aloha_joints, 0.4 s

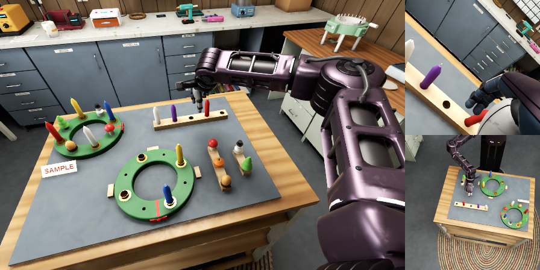R joints 99 43 -102 89 65 -62 60, 614 -184 1015, -1 1 -100, 100 -9 -1, 38, tips 12 14 105, 20 65 105, 5 65 105, -8 34 55, -18 33 50. Torso joints 674. Base. Head -20 46. Camera 127 -29 1400, 65 -23 -72, -33 -94 0
[1.721, 0.750, -1.784, 1.555, 1.143, -1.084, 1.042, 0.47, 0.012, 0.014, 0.105, 0.020, 0.065, 0.105, 0.005, 0.065, 0.105, -0.008, 0.034, 0.055, -0.018, 0.033, 0.050, 0.674, 0.000, 0.000, 0.000, -0.341, 0.803]

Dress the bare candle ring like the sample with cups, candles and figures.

[1.660, 0.606, -1.789, 1.088, 1.225, -1.010, 0.896, 0.47, 0.012, 0.014, 0.105, 0.020, 0.065, 0.105, 0.005, 0.065, 0.105, -0.008, 0.033, 0.055, -0.017, 0.033, 0.050, 0.674, 0.000, 0.000, 0.000, -0.340, 0.803]
